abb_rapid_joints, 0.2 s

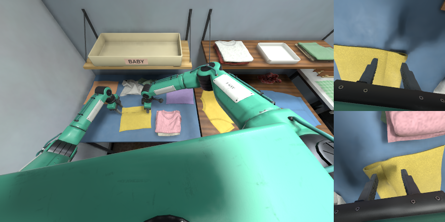R joints 72 5 -115 68 84 -52 -12, 589 49 62, 2 13 -99, -98 18 1, 50. L joints 33 28 -39 74 48 -86 -77, 623 262 64, -2 -14 -99, 98 -18 0, 50. Torso joints 792. Base. Camera 122 -11 806, 49 -9 -87, -18 -98 0
T_ROB_R: MoveAbsJ [72.2,5.2,-114.8,67.7,84.1,-51.9,-12.1], vmax, fine, tool0;
T_ROB_R: g_MoveTo 50.0;
T_ROB_L: MoveAbsJ [33.3,27.9,-38.9,73.7,48.3,-86.0,-77.2], vmax, fine, tool0;
T_ROB_L: g_MoveTo 49.7;
Set_torso [792.2];
Set_base [0.0,0.0,0.0];

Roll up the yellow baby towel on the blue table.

T_ROB_R: MoveAbsJ [71.0,3.7,-113.4,62.2,86.9,-53.5,-19.8], vmax, fine, tool0;
T_ROB_R: g_MoveTo 68.0;
T_ROB_L: MoveAbsJ [34.5,26.5,-39.5,71.1,47.2,-86.2,-76.1], vmax, fine, tool0;
T_ROB_L: g_MoveTo 67.7;
Set_base [-0.1,-0.2,0.0];
